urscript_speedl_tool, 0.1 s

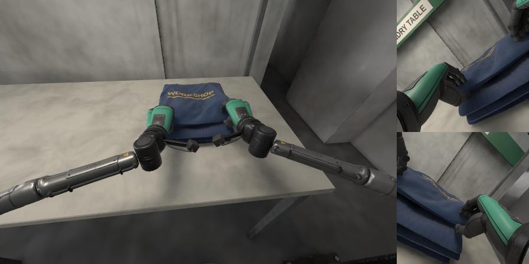R 106 370 451, -12 77 63, -15 -64 75, 27, tips 15 25 124, 21 67 126, 4 68 125, -12 68 122, -28 72 110. L -93 375 420, 0 77 64, 0 64 -77, 27, tips 15 -25 124, 21 -67 126, 4 -68 125, -13 -68 121, -28 -72 110. Base. Head -6 36. Camera 461, 1 71 70, 100 -2 0

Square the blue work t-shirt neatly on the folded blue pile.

speedl(in_tool([0.006, 0.003, 0.019, 0.00, 0.00, 0.00]), a=5) # right
rq_move(206) # right
set_thumb([0.000, 0.011, 0.000]) # right
set_index([0.000, -0.016, 0.001]) # right
set_middle([0.000, -0.013, 0.000]) # right
set_ring([0.000, -0.014, 0.000]) # right
set_little([-0.001, -0.022, 0.000]) # right
speedl(in_tool([-0.003, -0.005, 0.016, 0.00, 0.00, 0.00]), a=5) # left
rq_move(206) # left
set_thumb([0.000, -0.010, 0.000]) # left
set_index([0.000, 0.016, 0.001]) # left
set_middle([0.000, 0.013, 0.000]) # left
set_ring([0.000, 0.014, 0.000]) # left
set_little([0.000, 0.030, 0.000]) # left
set_base([0.000, 0.000, 0.00])
set_head([0.00, 0.00])
